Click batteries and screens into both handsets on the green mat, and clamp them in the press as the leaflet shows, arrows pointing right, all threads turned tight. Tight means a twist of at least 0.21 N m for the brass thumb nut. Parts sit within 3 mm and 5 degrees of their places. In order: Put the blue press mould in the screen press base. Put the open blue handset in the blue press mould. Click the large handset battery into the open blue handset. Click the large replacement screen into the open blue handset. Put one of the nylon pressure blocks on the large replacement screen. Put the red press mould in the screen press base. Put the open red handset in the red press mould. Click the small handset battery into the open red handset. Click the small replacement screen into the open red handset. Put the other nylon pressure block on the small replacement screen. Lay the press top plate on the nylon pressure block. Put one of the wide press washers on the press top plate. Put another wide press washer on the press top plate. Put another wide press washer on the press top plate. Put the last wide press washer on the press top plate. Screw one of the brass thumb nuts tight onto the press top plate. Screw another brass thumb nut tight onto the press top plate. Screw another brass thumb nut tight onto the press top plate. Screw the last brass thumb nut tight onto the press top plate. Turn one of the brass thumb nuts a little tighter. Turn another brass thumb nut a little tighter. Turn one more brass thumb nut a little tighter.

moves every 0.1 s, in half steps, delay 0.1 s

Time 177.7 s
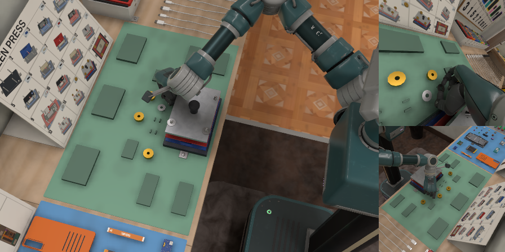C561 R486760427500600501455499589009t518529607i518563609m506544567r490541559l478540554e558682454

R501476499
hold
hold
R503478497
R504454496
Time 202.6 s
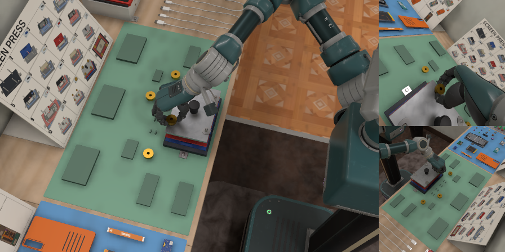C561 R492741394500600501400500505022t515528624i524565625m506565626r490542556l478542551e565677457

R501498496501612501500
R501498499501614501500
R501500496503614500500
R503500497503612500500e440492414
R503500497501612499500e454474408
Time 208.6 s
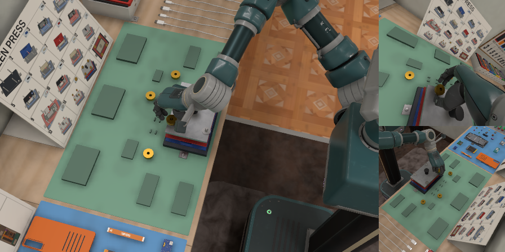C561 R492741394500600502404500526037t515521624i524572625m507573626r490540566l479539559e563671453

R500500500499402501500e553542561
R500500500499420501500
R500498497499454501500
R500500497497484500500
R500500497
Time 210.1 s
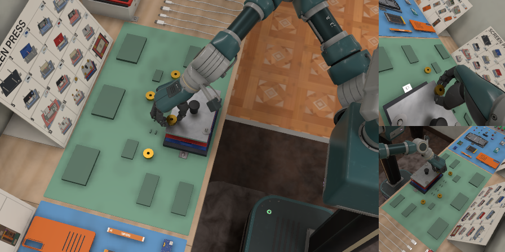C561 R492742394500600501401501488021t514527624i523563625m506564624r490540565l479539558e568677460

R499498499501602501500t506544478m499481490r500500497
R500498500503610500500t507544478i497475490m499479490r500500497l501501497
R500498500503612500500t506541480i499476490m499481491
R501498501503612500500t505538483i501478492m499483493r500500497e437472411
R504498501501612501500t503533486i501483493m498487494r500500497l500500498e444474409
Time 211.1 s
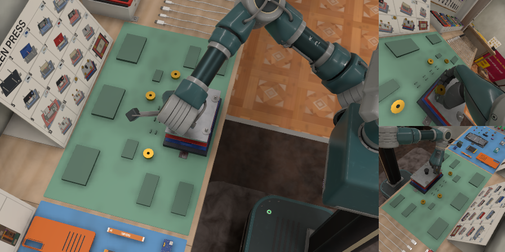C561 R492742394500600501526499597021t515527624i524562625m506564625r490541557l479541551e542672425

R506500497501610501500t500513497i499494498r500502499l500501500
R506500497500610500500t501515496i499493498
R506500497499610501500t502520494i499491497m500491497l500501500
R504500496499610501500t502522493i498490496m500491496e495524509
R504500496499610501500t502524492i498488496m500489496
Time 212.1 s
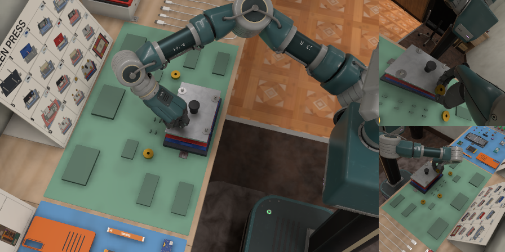C561 R493742394500600501584501446020t514527624i524561625m506564625r490543556l478542551e544680437

R498500496499612501500t502520494i498491497
R498500496499610501500t502518495i498492498m500492497
R498500496499610501500t501517495e571464556
R499500499499612501500t501516496m499493498e573464550
R499500499499612501500i499493498
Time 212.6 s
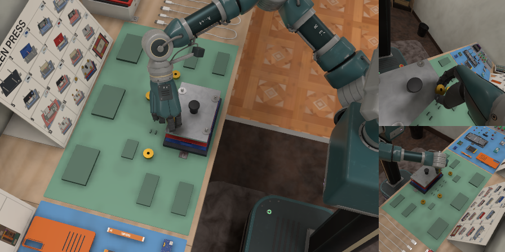C561 R493742394500600502501502400021t515527624i524562626m507564625r490543556l478542551e562672452

R499500499499604501500t501515497
R499500499499566501500t501514497m500493498
R499500499499526501500t502513497i498494498m500494498
Rt502512497m500495498
Rt502511497i499495498m500496498
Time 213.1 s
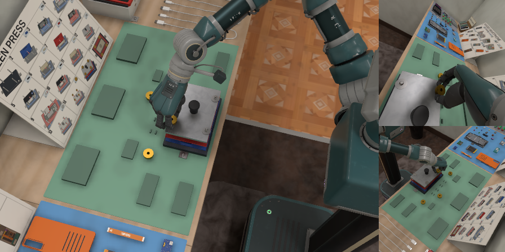C561 R492742394500600501445501417021t514527625i524562626m506564625r490543556l478542551e569662452

R499500499501500501500t501508498i499496499m500497499
R499500499501504501500t500502500i500498500m500499500e502506504
R500500500501506501500t499499500i499500500m500500501e503506506
R500500500500508500500t499499500i500501500m500501500e503504506
R501500499500500500500t499498500i500502500m500502500e498512509
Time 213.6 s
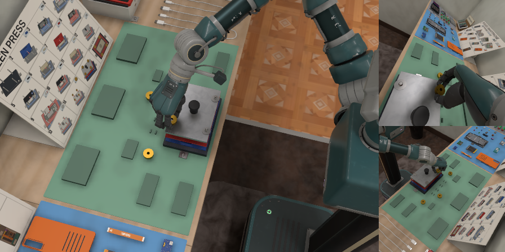C561 R492742394500600501442500419024t515525625i524563626m506565626r490543556l478542551e570662452

R500500497501460499500t500498500i500502500m500502500e481554524
R501500499503416500500t500495500i500507500m500505500r500499501l500499501
R500500500500390500500t500495500i500509500m500506500r500499502l500500503
R501498496500386500500t500497500i500507500r500498506l500499504
R504498493500386500500r500499504l501498506e419546449
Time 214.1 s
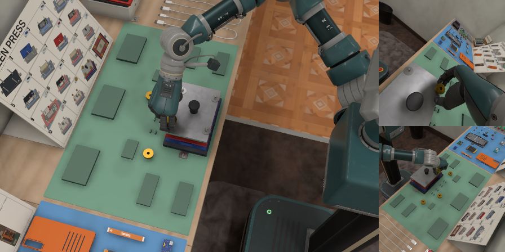C561 R492743395499600502505502400037t514520625i524573626m506572626r490541558l478541553e559678454

R504498493501386499500r500497504e421530432
R503498497501384499500t501501500r500498503l500499502e424524420
R503498497501384499500r500499503l500500502e430514413
R503498497501386499500
R503498497503386500500
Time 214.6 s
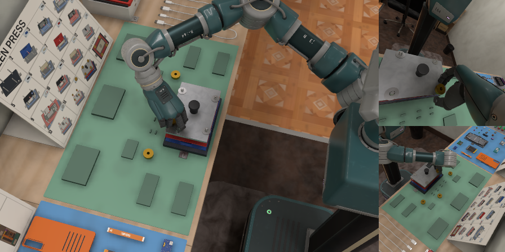C561 R492742394499600500582501443037t515521625i524573626m506572626r490539564l478540558e542683435

R503500497504386498500r500501501e465498428
R503498497504386498500r500501501
R501498496504386498500r500501501l501499501e488478451
R503498497501386499500r500500501
R501498499503386500500r500500501e507458477
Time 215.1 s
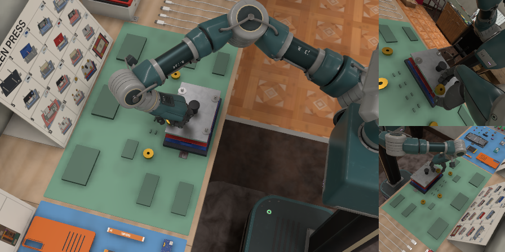C561 R492742394499600501592500539037t515521625i524573626m506572626r490540565l479539560e538680423

R501498499503386500500
R500496497503386500500
R500498497501386499500e525468526
R501498499501388499500
R503498497501388499500
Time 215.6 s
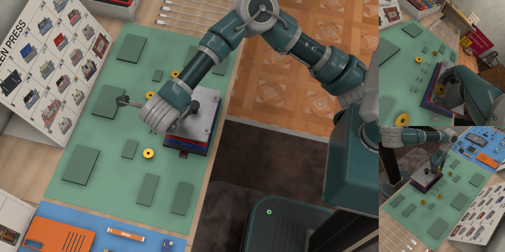C561 R492742394500600501505499600037t515521625i524573626m506572626r490540566l479539560e544670427

R503498497499388499500
R501500499499388499500e552490574
R501500499500388500500
R501498496500386500500
R501500496500386500500
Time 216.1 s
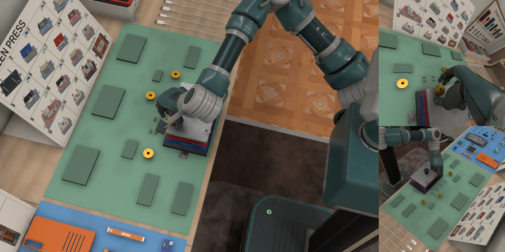C561 R492742394500600501418499557037t515521625i524573626m506572626r490540566l479539560e557669446

R501500499497390500500e568534583
R501500499497398500500
R500498500499406501500e549526550
R499500499499428501500
R499498499497464500500
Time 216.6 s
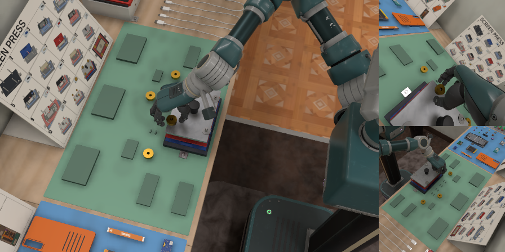C561 R492742394499600502402500479037t515521625i524573626m506572626r490540566l479539560e570675461

hold
hold
hold
R500500500500502500500t500507500i500492500m500494500
R499500499500504500500
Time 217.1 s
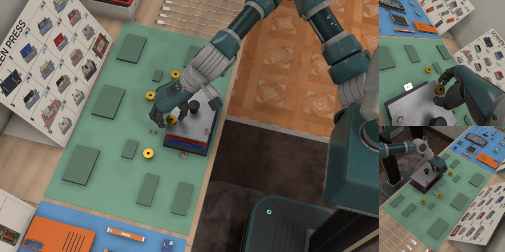C561 R492742394500600501404500471031t515524625i524570626m506570626r490540566l479539560e570676462

R500500497500504500500i499492499
R501500496500504500500t500502499m500497499
R500500497500504500500t501513496i499493498m500495498r500500499l500501499
R500500497500510500500t503528490i498487496m499489495r500500497l500500497
R501500499500542500500t505541481i497480492m499483492e485504492
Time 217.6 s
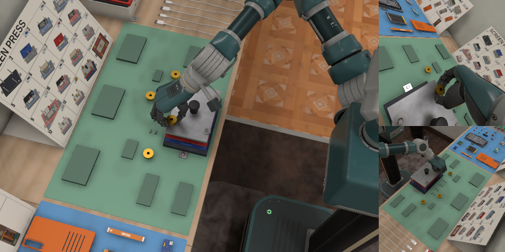C561 R492742394500600501403500475022t515526624i524563625m506564624r490540565l479539559e570676461

R500498497503576500500t506547475i497477490m499481490r500500497l501500497
R499498499503598500500t506545476m499480490r500500497l501501497
R499498499501606501500t506543478m499481491
R500498500501612501500t507540481i495482493m499483492r500500497l500500498
R500498500501612501500t507534486i495487495m499486494r500500497l500500498e435476414
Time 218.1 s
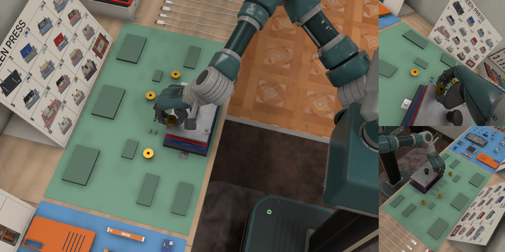C561 R492742394500600500416500554019t512528624i527560624m507564624r490540560l479540555e557671448

R501498501503612500500t507528490i495490497m498489496l500500498e440476408
R501498501503614500500t507521493i496493497m498492497r500501498l500501498
R503498500503614500500t506517495i497494498m500494498r500501498l500501498e451504423
R504498501501612501500t505515496i498494498
R504498501501612501500t503517495i499492497r499501499l500501499
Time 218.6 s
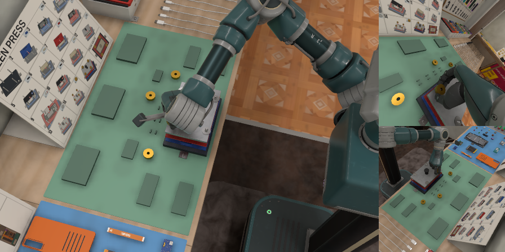C561 R492742394499600501499499600021t516527624i523563625m506564624r491541557l479541552e544670428

R503500500500614500500t503525492i498488496m500490496r499502499
R504500498500614500500t503528490i498487495m500489495e471530466
R504498498500612500500t504532488i497485495m499487495
R504498498500612500500t504532487m499487494
R504498498499612499500
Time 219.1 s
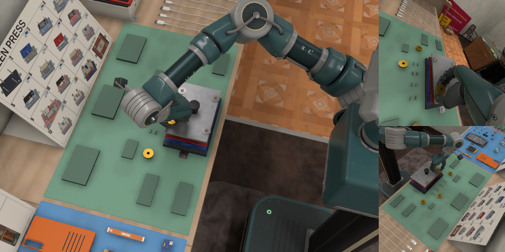C561 R492742394499600501584500555020t515528624i523563625m505564624r490542556l478541551e538677422

R506498497499612499500t504530488
R504498496499610501500t504529489i499486495m500488495
R504500496499610501500t503527490m500489495e516508544
R504500496499612501500t503526491i498487496
R503498494499612501500t502525492m501490496
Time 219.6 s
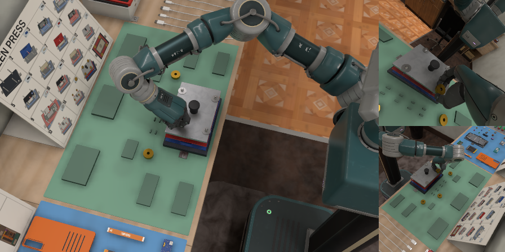C561 R493743394500600502592501460020t515528624i524562625m505564624r490542556l478541551e541680432

R501498496499612501500t502524492i498489496
R501498496499612501500t502523492m500491496
R501500496499612501500t502522493i498490497m500492497
R500500497497610503500i498490497
R500498497497610503500t503524492i498489496m500490496
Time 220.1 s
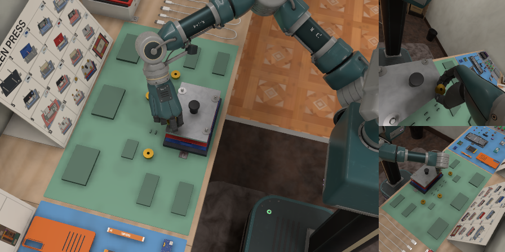C561 R493743394500600502517502401021t515528624i524563625m506564624r490542556l478541551e557675450

R500500497499612501500e571462540
R498500496499610501500t503523492m499490496
R500498497497580503500
R500498497499536501500t503524492
hold
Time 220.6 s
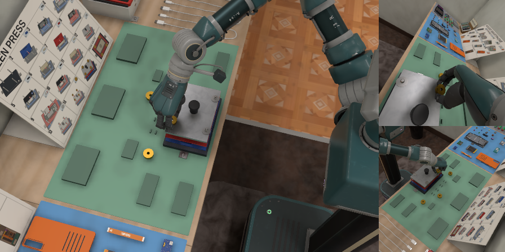C561 R492743394500600501445501417020t514528624i524562625m506564624r490542556l478541551e569664453

Rt504525491m500489495
Rt503523493m500490496
R499498499501502501500t501510498i499495499m500496499
R499498499501506501500t499500500i500501500m499500500
R500498500500508500500t500499500m500501500
R500500500500508500500t500499500i500502500m500502500
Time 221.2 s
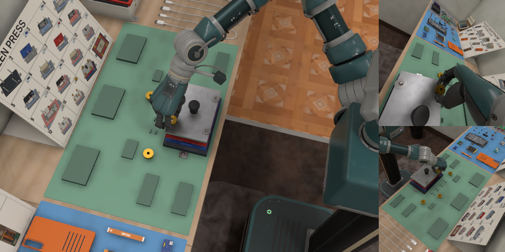C561 R492742394500600501442501418023t514526625i524563625m506565625r490542556l478541551e570662452

R501500499500474500500t500499500i500502500m500502500
R501500496501426501500t500497500i500503500m500504500
R500502500500396500500t500494499i500507500m500506500r500500503l500499501
R501500499501388499500i499507500r500499504l501498505
R503498494501386499500t500497500r500500505l500499504
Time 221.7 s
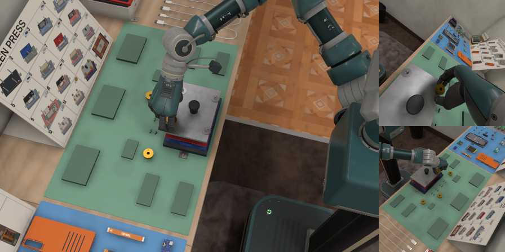C561 R492743395499600502499502400036t515520624i524571625m506571625r490542558l478540553e560677454

R504496493501384499500t501500500r500500504l500499503
R504498496501384499500r500500503l500500502e422528425
R503500497501384499500
R503500497501386499500t500501500r500500502l501500502
R503500497501386499500r500500502
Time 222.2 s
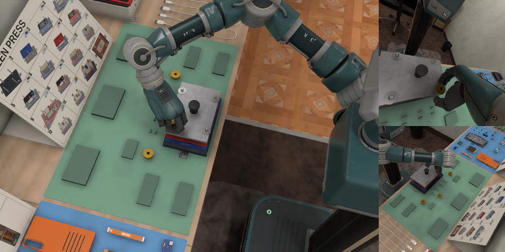C561 R492743394499600501579502438037t515520624i524573625m506572625r490542563l478540557e543684437

R503498497503386497500l500500502e462500425
R503498497503384497500r500499501l500500502
R503498497504384498500r500499501e486474447
R503498497503386500500
R503496497503386500500r500499501e507454471
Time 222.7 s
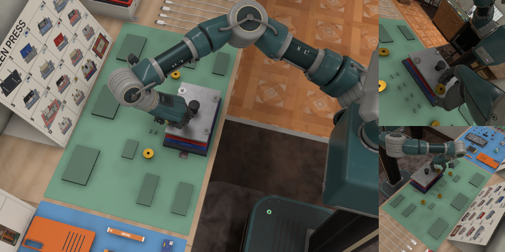C561 R492743394499600501594501534037t515521624i524573625m506572625r490541565l478539559e537680423

R501498499501386499500e516448482
R501498499501386499500
R501498499501388499500
R501498499501388499500e530470535
R501498499501388499500
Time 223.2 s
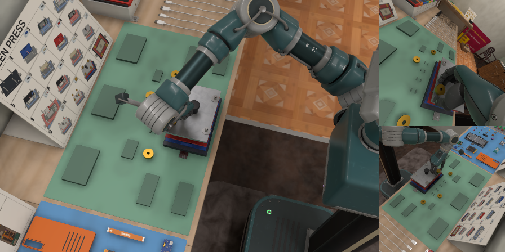C561 R492742394500600501521500598037t515521624i524573625m506572625r490540566l478539560e543669426

R503500497501386499500
R503500497500386500500
R501498499500388500500
R501498499500388500500
R500498497499388499500
